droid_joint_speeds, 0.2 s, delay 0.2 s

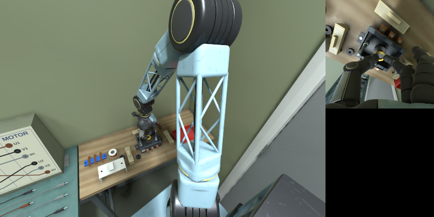R joints 40 20 32 132 -20 32 78, 510 -97 937, 0 0 -100, 32 -95 0, 10, tips 0 -14 176, 30 95 176, 0 20 178, -30 97 176. Torso joints 488. Camera 8 154 1647, 61 -44 -66, -59 -81 0

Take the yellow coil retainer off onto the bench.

[0.14, 0.08, 0.05, -0.14, -0.05, 0.10, -0.08, 1.00, 0.000, 0.000, 0.000, 0.000, 0.000, 0.000, 0.000, 0.000, 0.000, 0.000, 0.000, 0.000, -0.001]
